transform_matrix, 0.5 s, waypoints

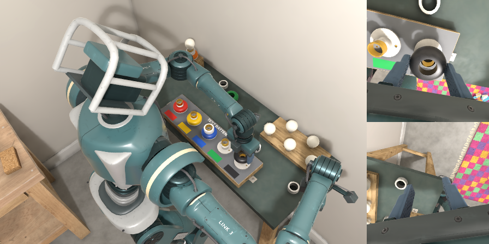R 345 -469 168, 0 0 -100, -86 -50 0, 51. L 346 -184 94, 0 0 -100, 0 -100 0, 62. Base. Camera -130 -609 1195, 30 50 -81, 76 -64 -11
right matrix: 0.503 -0.864 0.000 0.345 -0.864 -0.503 -0.003 -0.469 0.003 0.001 -1.000 0.168; gripper: 0.051
left matrix: 1.000 0.004 0.002 0.346 0.004 -1.000 -0.002 -0.184 0.002 0.002 -1.000 0.094; gripper: 0.062
base: 0.000 0.000 0.000

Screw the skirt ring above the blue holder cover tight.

left matrix: 1.000 0.003 0.003 0.349 0.003 -1.000 -0.003 -0.183 0.003 0.003 -1.000 0.084; gripper: 0.054
